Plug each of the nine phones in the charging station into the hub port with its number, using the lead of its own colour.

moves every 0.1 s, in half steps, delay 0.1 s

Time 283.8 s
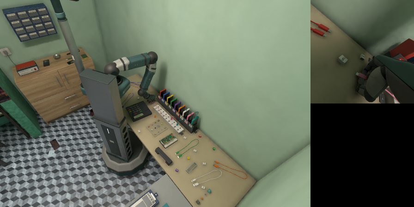C546 R495811554501600500587499549000t518536604i519557605m506543571e496675551

Rm500500497
Rm500500497
hold
Rm500500497
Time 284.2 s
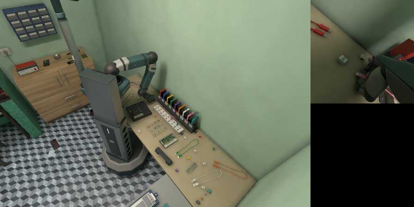C546 R495811554501600500587499549000t518537605i519557606m507544566e496674551

hold
R498504500500502502500
R500504500509512505500m500501498
R500504502517524506500
R500502504521530508500
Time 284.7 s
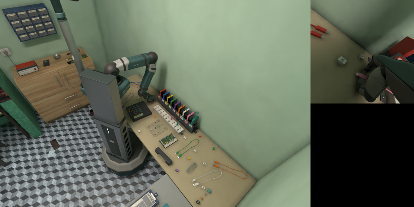C546 R495811555499600505590499543000t518536605i519557606m507544564e496675550

R503502506525534509500
R503502506527536509500
R503502506527534507500
R503502506529532505500
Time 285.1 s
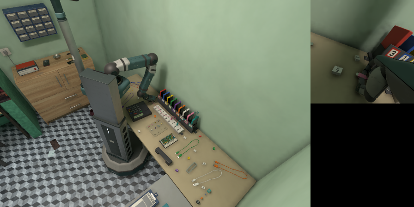C546 R495811557496596527599499516000t518537605i519557606m507545563e497678550

R505502508530530503500
R503502508530530501500
R503504508532528501500
R503504508534526498500
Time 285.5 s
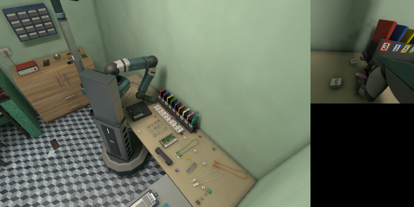C546 R496810559503588548600500494000t518537605i519557606m507545563e496685550

R505504510536524496500
R507504509536522494500
R507504509533518492500
R505498508528514495500
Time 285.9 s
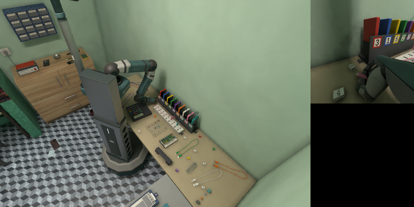C546 R498810562516572567597499477000t518537604i519557606m507545563e495695550

R503490506520508498500
R502482504510504497500
R502480500i503486491
R500486498
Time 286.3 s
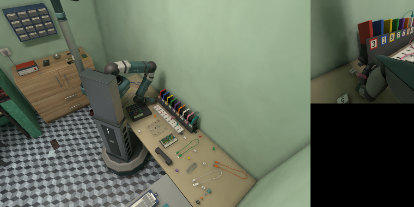C546 R499807563520566573596500473000t518537605i519557607m507545563e494696550

hold
hold
hold
R505470493500504500500
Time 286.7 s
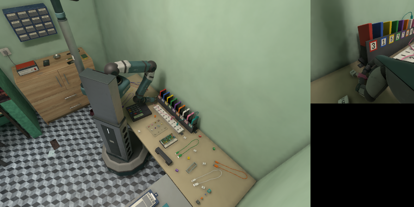C546 R498806563520566573596500473000t518537605i519557606m507545563e494695550

R512436483500506500500
R516412476500508500500
R517400472500510500500
R521398466496510498500
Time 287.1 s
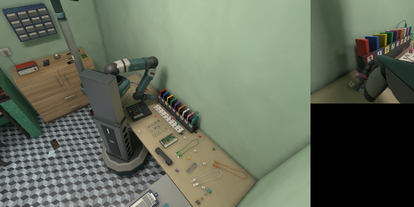C546 R501791559524566571595500469000t518537605i519557606m507545563e497684548

R522404458489508495500
R526426445472500487500
R536450436458494480500
R543462435450490479500
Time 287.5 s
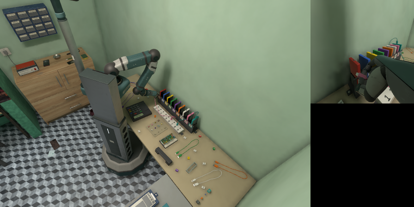C546 R508772546531576557594485468000t518537605i519557606m507545563e501659534

R548464437448488481500
R550464440446486484500
R554466442446486486500
R558466444444484488500
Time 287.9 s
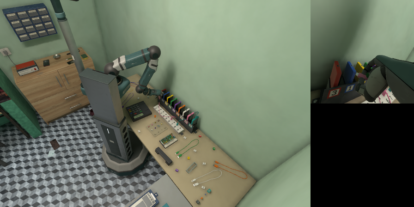C546 R517766533537588531593466485000t518537605i519557606m507545563e501649525

R562464441444484488500
R566464435445486490500
R569466426445488494500
R570468420447490495500
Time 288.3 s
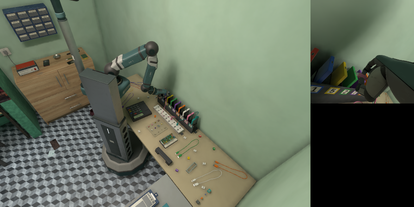C546 R531758518542591498590459512000t518537605i519557606m507545563e496636514

R570468418449490495500
R570470416451490497500
R572470416452490499500
R572472418454490501500
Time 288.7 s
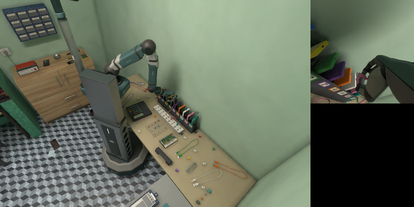C546 R549751497545582464588468536000t518537605i519557606m507545563e491627503

R574472418454490503500
R574472420454490503500
R574474422456490503500
R577486428460490504500
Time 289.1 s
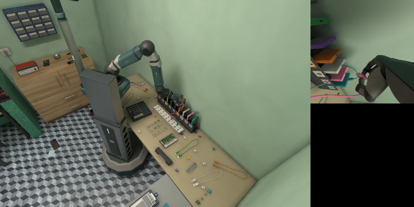C546 R563745481547569444585482549000t518537605i519557606m507545563e490626498

R580504439464490504500
R570538475476490503500
R553570508490492501500
R537574524498494500500t502513494i503485491
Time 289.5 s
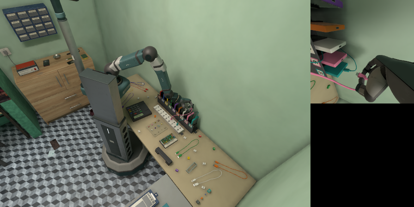C546 R579749471549557434581497558000t518537605i519557606m507545563e494634494

R525562526500496500500
R516546520500496498500
R512534515
R507520509
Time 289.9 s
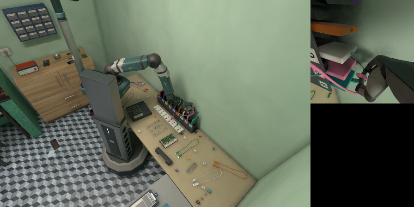C546 R584761475552556435579497561000t518536605i519557606m507545563e501647495

R505510506
hold
hold
R500500502500500502500
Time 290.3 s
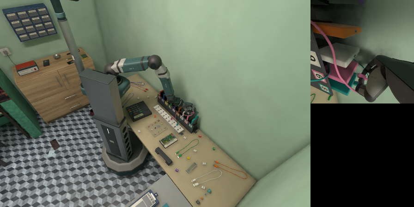C546 R585763476552556436579496561000t518536605i519557606m507545563e502650496

hold
hold
R500504504
R501508506500500498500
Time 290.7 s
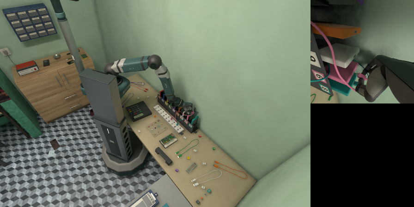C546 R585763476552557436579497561000t518536605i519557606m507545563e502650496

R500508504
R498508502500500500500
hold
R498502500
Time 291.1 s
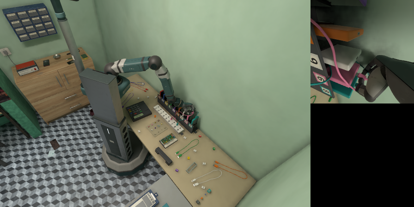C546 R585765477552557436579496561000t518536605i519557606m507545563e502652496

R496502500t502516491
R494502503
R494502503
R494502503
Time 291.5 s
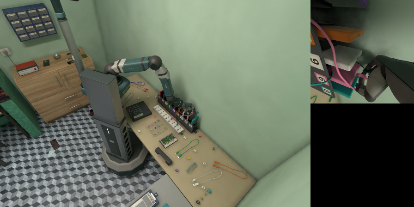C546 R585765477552557436579496561000t517537605i519557607m507545563e502652496

hold
hold
R496504502504502496500t503518490i504483490
R496506504509504493500t503519488i504482488
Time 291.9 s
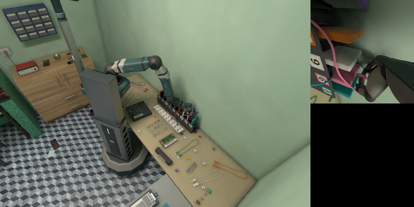C546 R584765477552557436579496561000t517537605i519557607m507545563e502652496

R498506500521510504500i504481488
R498506498526514515500t504519488
R496506500504502504500
R494506505478488484500
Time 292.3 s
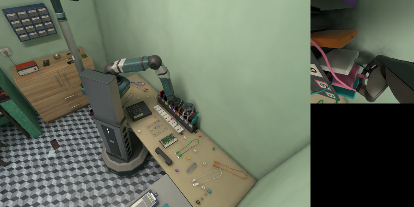C546 R584766477547566441583490555000t516537605i519557607m507545563e502651496

R494508505458484468500
R494510505456486466500
R496510502491496493500
R498508498527508523500
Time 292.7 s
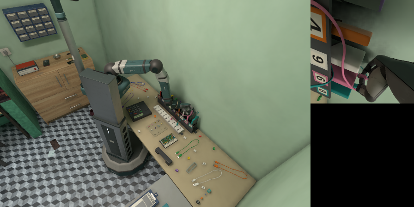C546 R584766478563540433575490565000t516538605i519557607m507545563e504659496

R498504498527510523500
hold
hold
R496500502
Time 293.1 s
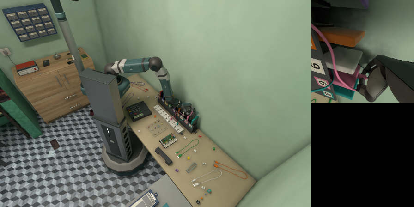C546 R584766477554556437580490560000t516537605i519557607m507545563e503654496

R498498502
R498498502
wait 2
Rt504518489i504482488m500500501
Rt502508496i501491495m500499505
Rt501498500i500502499m500501507
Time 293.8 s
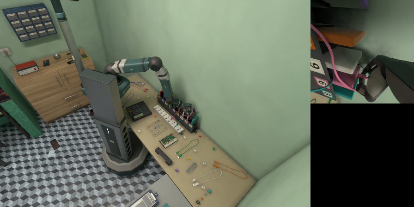C546 R584766477554556437580490560000t517537605i519557607m507545563e503654496

Rt501493502i499506500m500499510
Rt501493502i499507500
Rt501493502i499506500
Rt500498500i500502500m499500502
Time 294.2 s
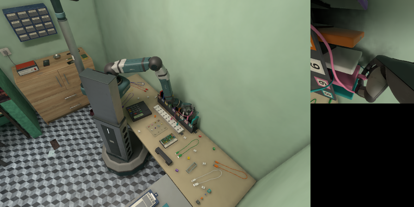C546 R584766478554556437579490560006t517532607i518562608m507543573e503653496

hold
Rt500501499i500499500
Rt500501499m500501501
R500498500
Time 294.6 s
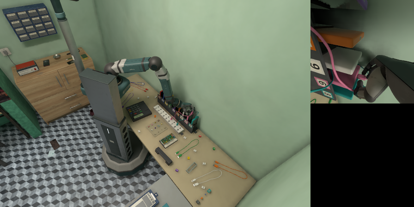C546 R584766478554556437579490560009t518529607i518564607m506543574e503653496

R498496502500500500500
R495490507
R489482509500498500500
R489478507
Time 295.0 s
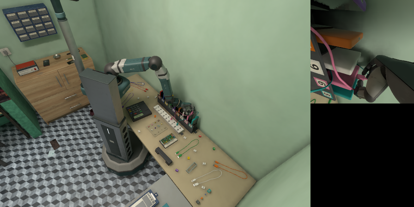C546 R583765478554556437579490560009t518530606i518564608m506544575e503652497

R488482505m500500499
R492488503
hold
hold
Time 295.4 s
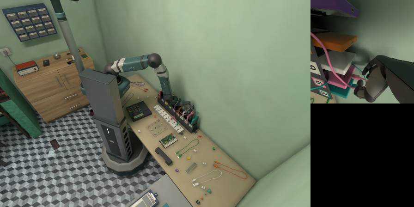C546 R581761480555556438579490561009t518530606i518564608m506544574e501648497

hold
R511498489
R520496482500502500500
R515498486
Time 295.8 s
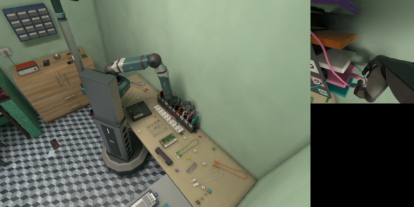C546 R583761478554556437579490560008t518530606i518564608m506544574e501648497

hold
R500500500500500500500
hold
Rt500504500i501495500
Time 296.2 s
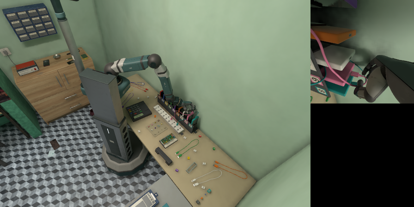C546 R584761477554556437580490560008t518530606i518564608m506544574e501649496

hold
Rt500504500
Ri500495500
Rt500502500i500495500
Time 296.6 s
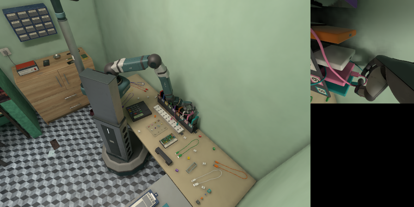C546 R584761477554556437580490560002t518534606i519560608m506544574e501649496

Ri500495500
Rt500502500i501495500
Rt500503500i501495500
Rt500503500i501495499
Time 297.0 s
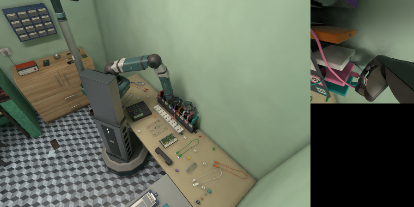C546 R584761477554556437580490560000t518536606i519554608m506544574e501649496

Rt500503500i501495499
Rt500504500i501495498
Rt500504500i500499499
Rt500504497i500495496
